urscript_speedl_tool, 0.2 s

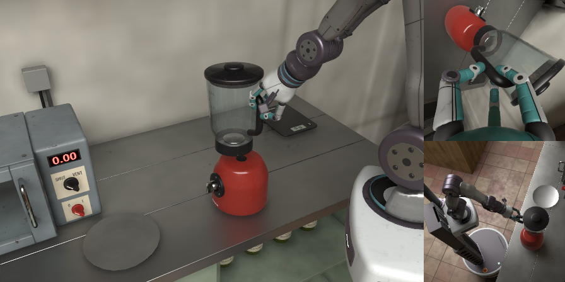R 109 419 799, -39 79 48, -40 -61 69, 14, tips 0 -23 121, 7 4 123, -7 4 124. Camera 779, 0 54 84, 100 0 0

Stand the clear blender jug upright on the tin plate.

speedl(in_tool([0.000, 0.000, 0.000, -0.02, -0.01, 0.00]), a=5)
rq_move(218)
set_thumb([0.000, 0.000, 0.000])
set_index([0.000, 0.000, 0.000])
set_middle([0.000, 0.000, 0.000])
